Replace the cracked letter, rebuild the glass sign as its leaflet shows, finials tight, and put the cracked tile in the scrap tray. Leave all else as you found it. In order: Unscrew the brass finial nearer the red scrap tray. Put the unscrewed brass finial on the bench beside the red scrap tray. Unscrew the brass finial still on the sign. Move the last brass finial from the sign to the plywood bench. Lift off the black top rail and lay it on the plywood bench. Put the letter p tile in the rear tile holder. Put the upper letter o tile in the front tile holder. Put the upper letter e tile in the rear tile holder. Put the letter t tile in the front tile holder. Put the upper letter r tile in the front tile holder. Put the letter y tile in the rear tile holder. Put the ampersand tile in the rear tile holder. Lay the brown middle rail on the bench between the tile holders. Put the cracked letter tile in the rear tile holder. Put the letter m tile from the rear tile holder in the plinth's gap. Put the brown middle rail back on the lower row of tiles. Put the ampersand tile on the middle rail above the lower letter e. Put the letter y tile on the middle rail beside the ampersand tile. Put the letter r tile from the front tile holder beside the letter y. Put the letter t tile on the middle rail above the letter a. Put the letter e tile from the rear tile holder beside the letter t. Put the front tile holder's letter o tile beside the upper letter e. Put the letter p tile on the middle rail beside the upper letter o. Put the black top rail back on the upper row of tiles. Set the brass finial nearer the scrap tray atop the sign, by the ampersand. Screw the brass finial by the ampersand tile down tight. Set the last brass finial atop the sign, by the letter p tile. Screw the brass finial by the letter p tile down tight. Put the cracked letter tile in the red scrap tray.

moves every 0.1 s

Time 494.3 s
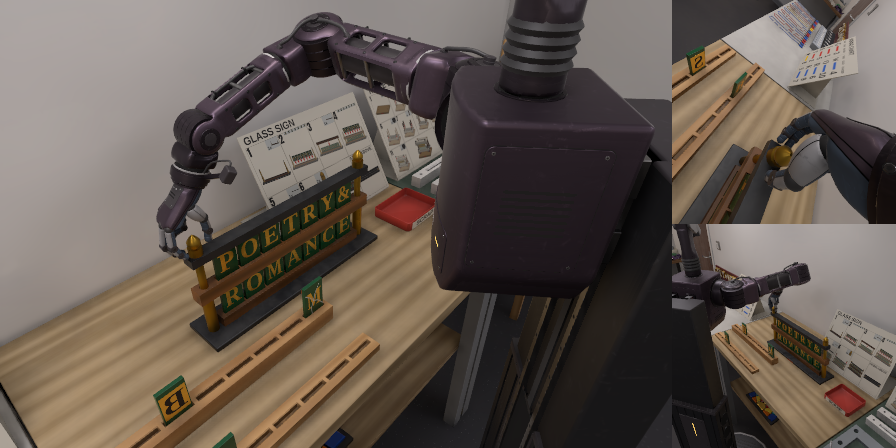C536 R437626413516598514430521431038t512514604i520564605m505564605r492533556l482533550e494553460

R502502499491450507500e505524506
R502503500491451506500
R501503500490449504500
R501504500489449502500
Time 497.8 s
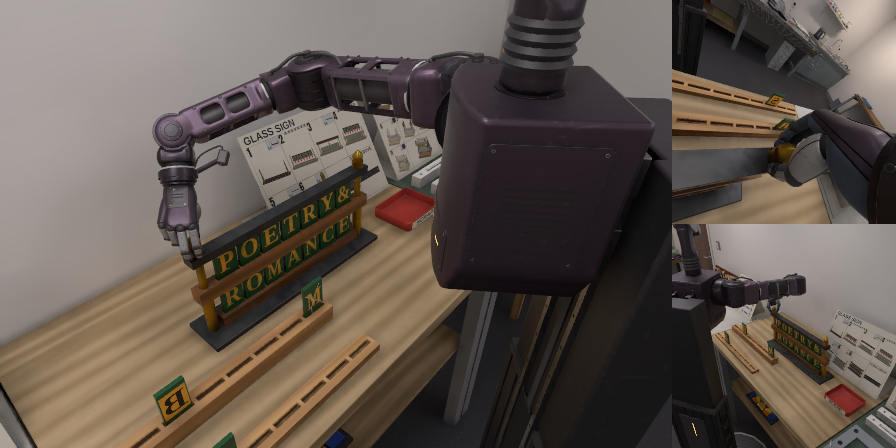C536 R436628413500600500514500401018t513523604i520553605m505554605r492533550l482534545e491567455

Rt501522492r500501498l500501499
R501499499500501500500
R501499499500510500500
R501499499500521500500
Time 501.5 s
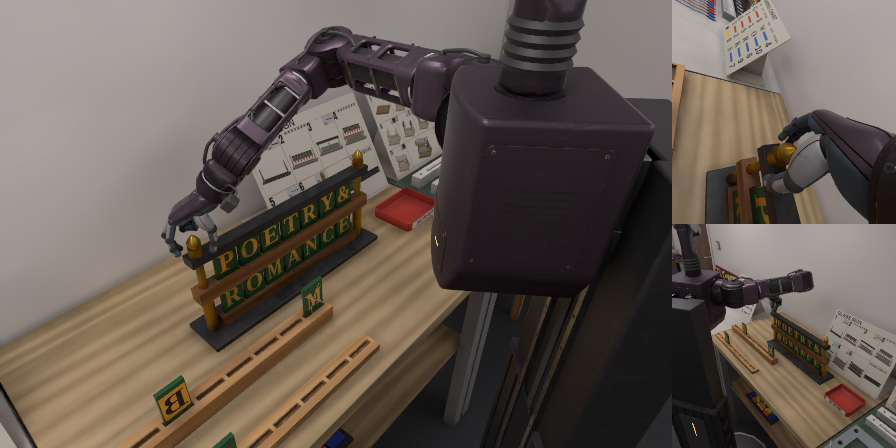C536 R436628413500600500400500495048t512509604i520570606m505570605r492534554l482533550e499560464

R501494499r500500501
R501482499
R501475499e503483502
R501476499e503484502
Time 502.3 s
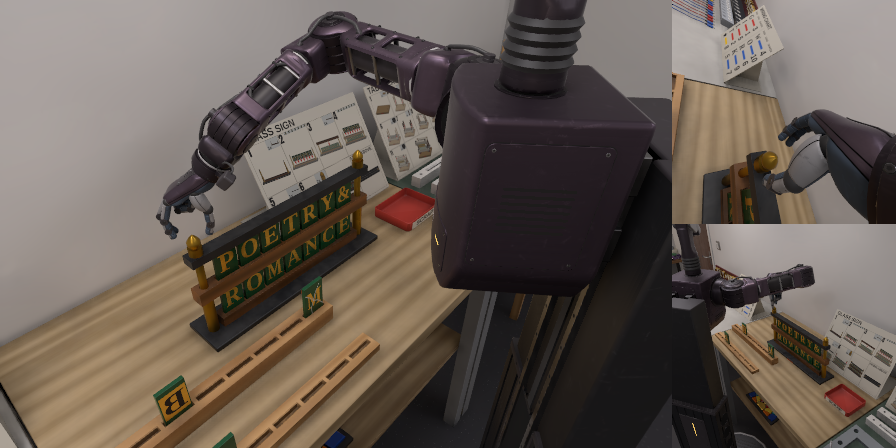C536 R436618413500600500400500495048t512509604i520570606m505570605r492534555l482533550e500554465

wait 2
Rt500498500i499503500m500497499
Rt500492501i497509501m499486493
Rt500486500i495515499m499470475
Rt500483499i494515498m500471467
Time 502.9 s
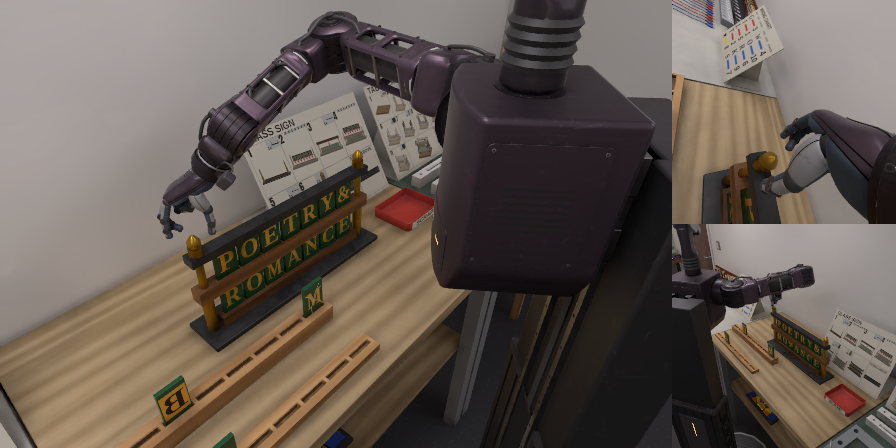C536 R436618413500600500400500495051t512502605i517579606m504554596r492534555l482533550e500554465

Rt501487498i496510497m501483467
Rm501495483
Rm500498494
Rm500500497
Rm500500497
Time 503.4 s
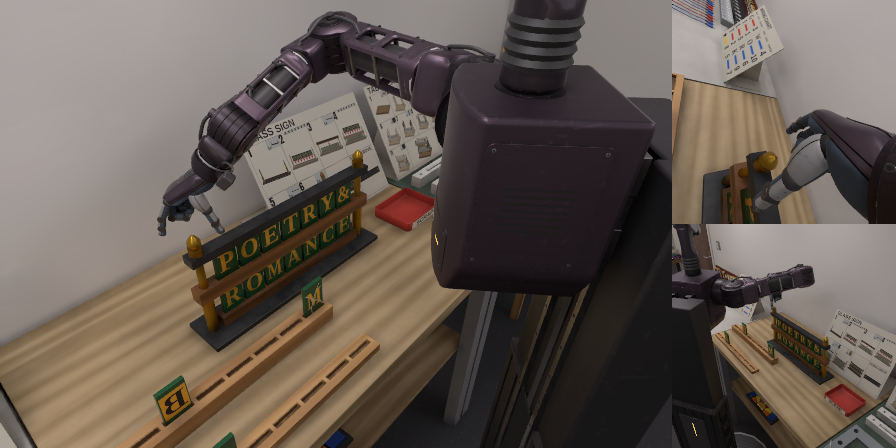C536 R436618413500600500400500495060t513489603i513588603m505536565r492534555l482533550e500554465

hold
R503498497t499505501i499492502
R513492491500497500500
R526488486501492500500t500506501
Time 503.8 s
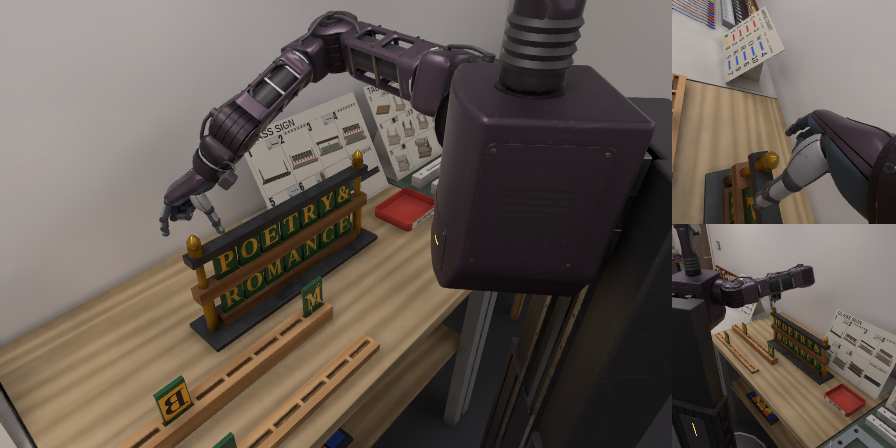C536 R438617412500600500400500493054t512493604i513583605m505536563r492534555l482533550e501553466

R541492487501485500500t500506501i500493501
R551502493500480500500t501517502i501483501m500500498r500500498l501500499
R556514501500476499500t500508501i500493501m500500499r500499500l501500500e539506523
R556525507500474499500t500498499i500506499m500500501l500500501
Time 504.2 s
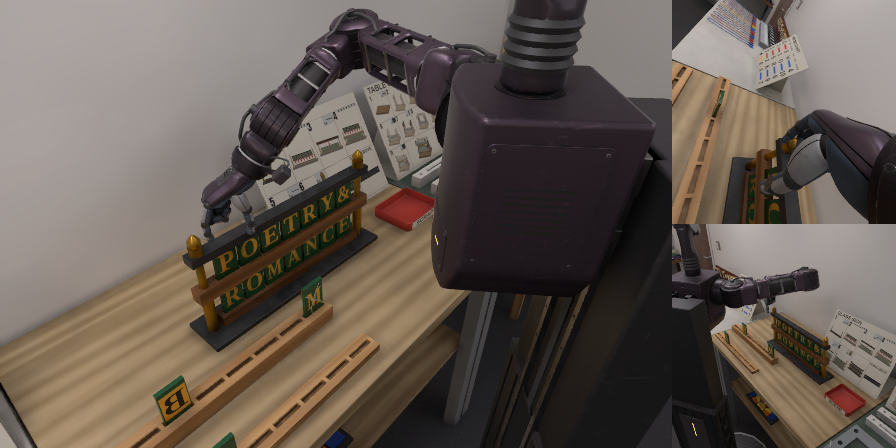C536 R457617410500600501405500468035t513505606i513569606m505536561r492534554l482533549e512554473

R553533511500474500500m500500501r500500501l500500501
R548538513499475500500
R544542514500478499500e540518511
R539544515500482499500e533519506
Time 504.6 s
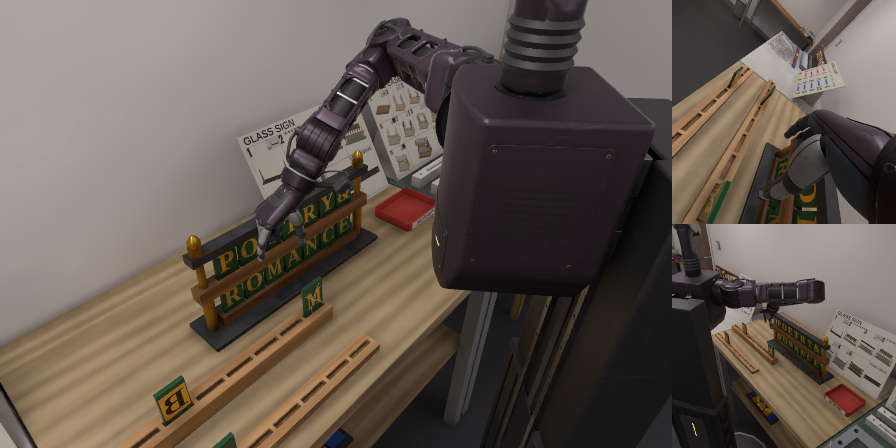C536 R477632415500600500422500438048t513498604i513580605m505536562r492534555l482533550e529561480

R531543513500487500500e523516503
R522539510500491500500
R512530505500495500500
R505521501500497499500
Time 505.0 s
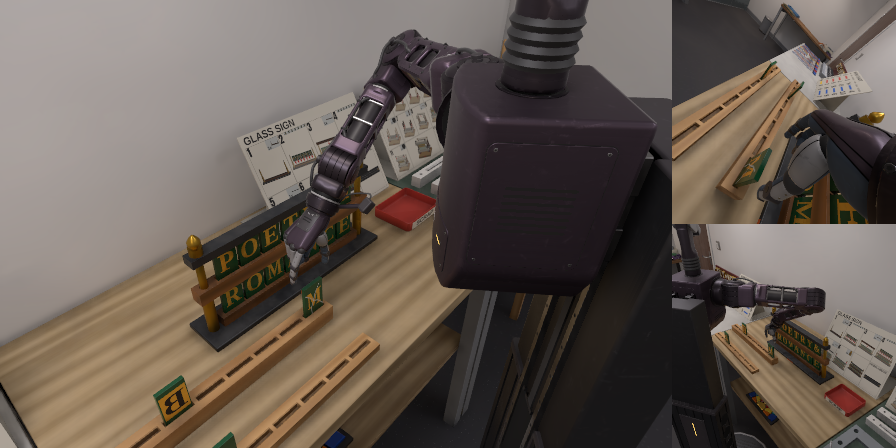C536 R486647420499600500431500427048t513498604i513581605m505536562r492534555l482533550e535566481

R502510499
hold
hold
R500501499
R499505499
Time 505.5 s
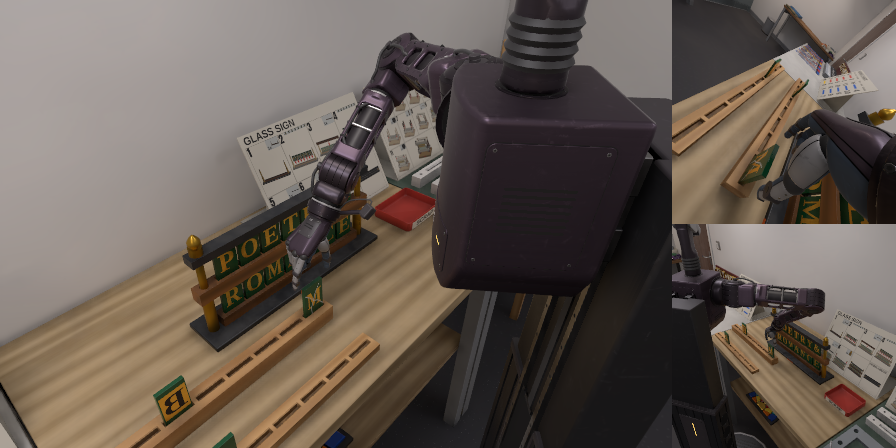C536 R487650420500600500432500426048t513498604i513581605m505536562r492534555l482533550e534567480

R499511498
R500516498500499500500
R500518498
R500512499
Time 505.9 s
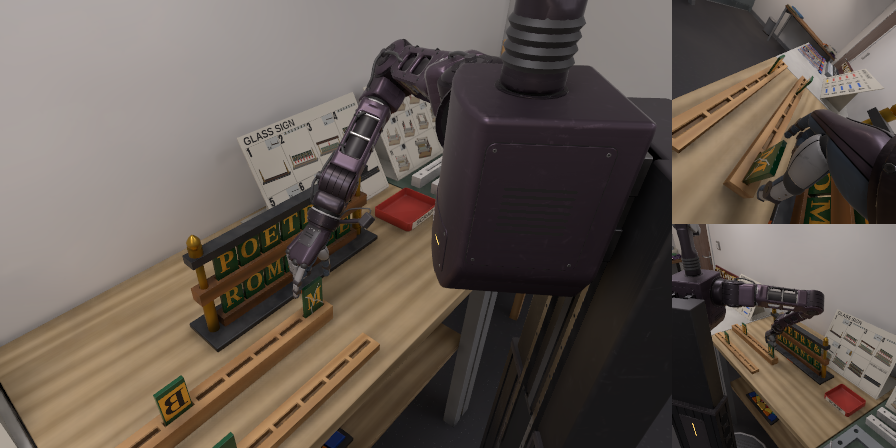C536 R487656420500600500433500426048t513498604i513581605m505536562r492534555l482533550e532570479

hold
R500500499
hold
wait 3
R500500500
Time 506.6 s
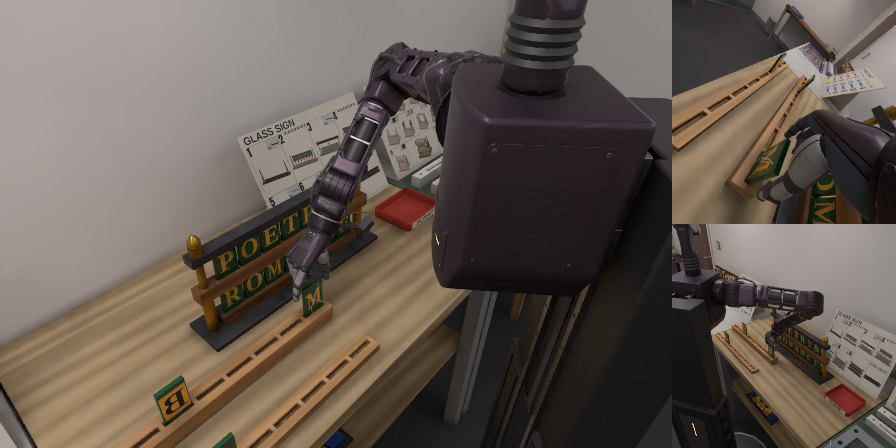C536 R487657420500600500433500426048t513498604i513581605m505536562r492534555l482533550e531571479

R499501500
hold
R500500498
hold
hold
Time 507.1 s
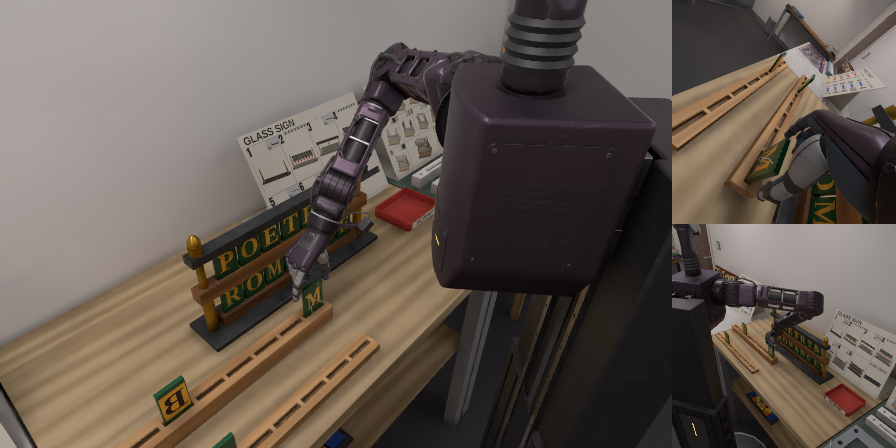C536 R486657420500600500433500426048t513498604i513581605m505536562r492534555l482533550e531571479

Rt500506500i500494500
hold
Rt500506500i500494500
Rt500506500i500494500
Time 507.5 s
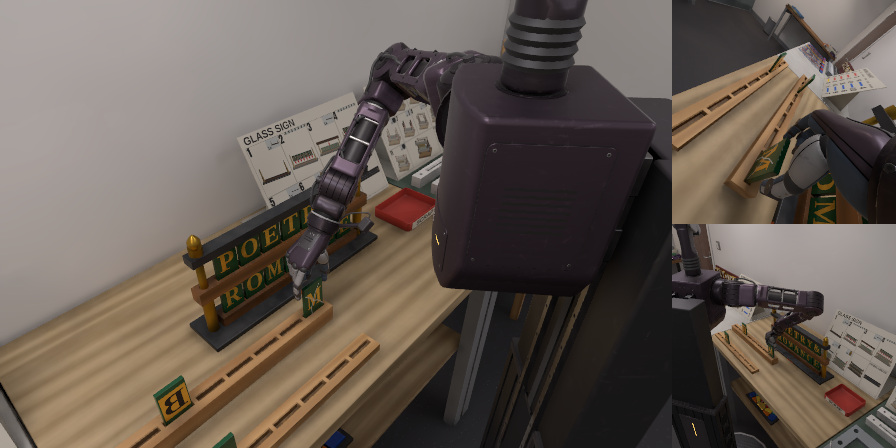C536 R486657420500600500433500426039t513504604i513574605m505536562r492534555l482533550e531571479

Rt500505500i500494500
Rt500505500i500494500
Rt500504500i500494500
Rt500504500i500495500
Rt500502500i500497500
Rt501508500i501492500m500500498r500500499l500500499
Rt501514499i501486499m500500497r500500497l500500498
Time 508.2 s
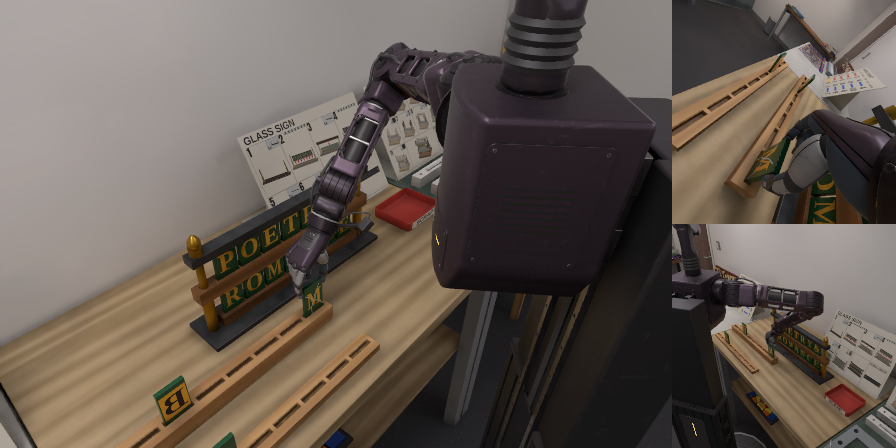C536 R486657420500600500433500426031t513509604i513568605m505536562r492534555l482533550e531571479

Rt501515499i501485498l501500498
Rt501516498i502483497m500500497l501500498
Rt501516498m500500497r500500498l501500498
Rr500500498
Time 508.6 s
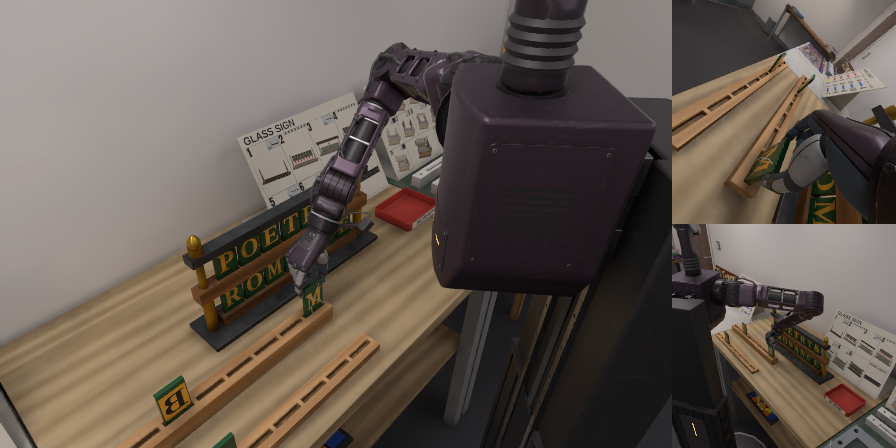C536 R486657420500600500433500426029t513510605i513567605m505537558r492534552l483533547e531571479

Rm500500497r500500498l500500498
hold
R500499499t501517498m500500498r500500498l500500498
R500493499m500500498r500500498
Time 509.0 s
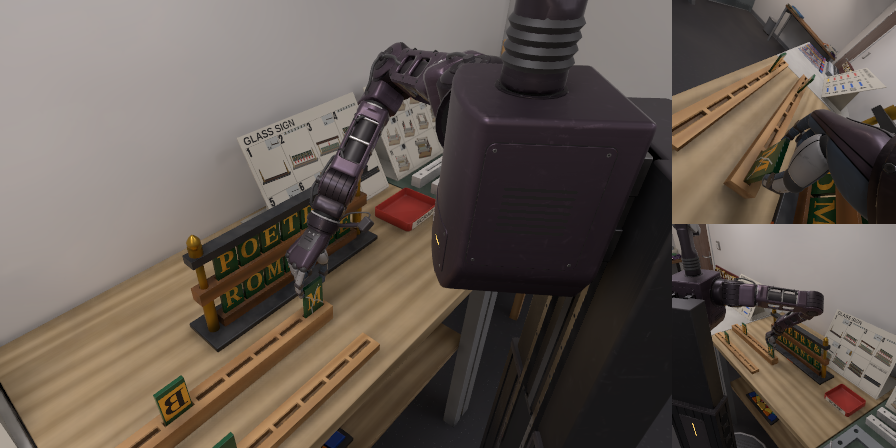C536 R486657420500600500433500426030t513509605i513567605m505537555r492534550l482533545e531571479

R500487499
R500485499
R501488498m500501499r500501499l500501499
R501493498
